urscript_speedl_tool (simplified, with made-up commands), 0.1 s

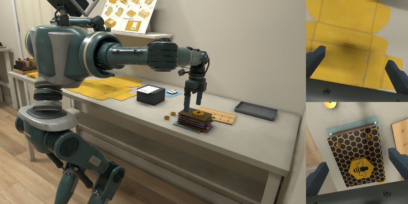R 193 362 935, -1 100 -1, 58 1 82, 110. L -261 245 1406, 22 93 31, 81 0 -58, 110. Base. Camera 1251, 2 35 94, 100 -5 0

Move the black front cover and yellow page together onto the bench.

right: speedl(in_tool([0.000, -0.001, 0.052, 0.00, 0.00, 0.00]), a=5)
right: rq_move(1)
left: speedl(in_tool([0.000, 0.000, 0.000, 0.00, 0.00, 0.00]), a=5)
left: rq_move(0)
set_base([0.000, 0.000, 0.00])
